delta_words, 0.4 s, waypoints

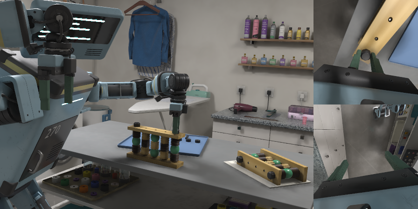R -250 145 900, 0 100 0, 22 0 97, 110. L 97 337 1475, -1 100 0, 22 0 98, 29. Base. Camera 1338, 1 15 99, 100 -4 0

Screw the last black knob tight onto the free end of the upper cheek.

R right 0 L right 0 tipnear 1 cw 52 close 14 B500500500
